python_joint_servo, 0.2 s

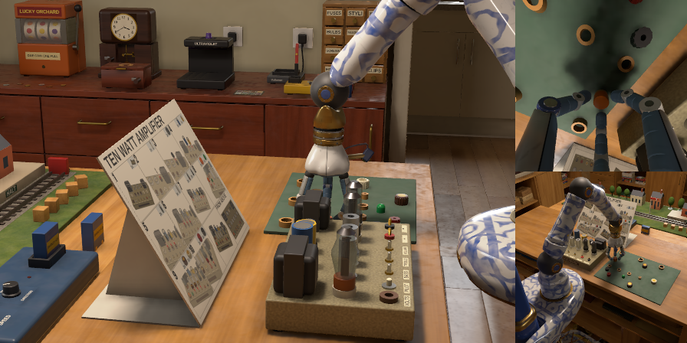R joints 15 30 5 112 -4 38 -100, 483 -77 37, 0 0 -100, -5 100 0, 35, tips 0 -25 147, 22 13 147, -22 13 147. Torso joints 510. Base. Camera 341 1435 594, 17 -94 -30, -98 -18 0
arm.servo_j([0.258, 0.532, 0.095, 1.953, -0.077, 0.656, -1.738])
arm.gripper.move(0.035)
arm.move_thumb(0.000, -0.025, 0.147)
arm.move_index(0.022, 0.013, 0.147)
arm.move_middle(-0.022, 0.013, 0.147)
torso.move(0.510)
base.move(0.000, 0.000, 0.000)

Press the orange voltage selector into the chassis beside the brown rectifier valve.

arm.servo_j([0.257, 0.542, 0.094, 1.958, -0.080, 0.639, -1.735])
arm.gripper.move(0.024)
arm.move_thumb(0.000, -0.020, 0.147)
arm.move_index(0.017, 0.010, 0.147)
arm.move_middle(-0.018, 0.010, 0.147)
